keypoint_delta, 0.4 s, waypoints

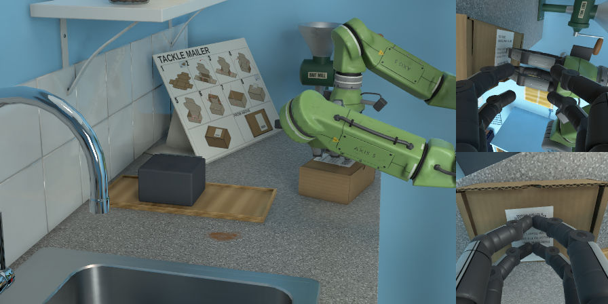R 262 443 1419, -2 100 2, -52 0 -86, 0, tips 19 -5 147, 18 7 147, -18 7 147, -18 -6 147. L 225 373 1342, 33 34 88, 5 -94 35, 40, tips 18 28 147, 18 -28 147, -18 -28 146, -18 28 146. Base. Camera 532, 0 30 95, 100 -1 0

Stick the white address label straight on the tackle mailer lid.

R500514500t500504499i500493497m500495498r500506498 L501500501500505498500497500t500499500i500500500m500500500r500500500 B500500500
